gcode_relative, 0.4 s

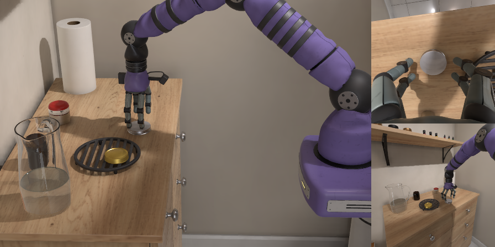R 620 -207 894, 0 0 -100, 9 100 0, 80, tips 19 -48 147, 18 48 147, -18 48 147, -18 -48 147. Camera 400 1404 1693, 5 -89 -45, -100 -4 -1

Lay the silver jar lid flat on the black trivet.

G91 G1 X0.3 Y-0.1 Z-22.7 A0.0 B0.0 C0.0 S79.5
